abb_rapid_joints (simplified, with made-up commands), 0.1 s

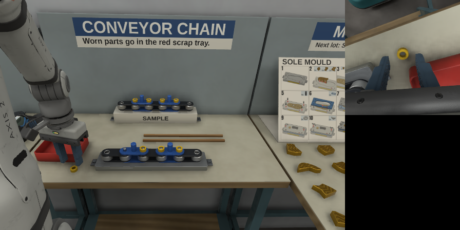R joints -16 6 136 0 38 30, 386 95 43, 0 0 -100, 23 97 0, 38. Torso joints 422. Camera -73 -183 457, 87 -1 -50, 0 -100 2
MoveAbsJ [-16.3,6.4,135.7,0.0,37.9,29.6], v10, fine, tool0;
g_MoveTo 38.4;
Set_torso [421.8];

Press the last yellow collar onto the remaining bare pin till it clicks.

MoveAbsJ [-16.2,6.4,135.7,0.2,37.8,29.5], v10, fine, tool0;
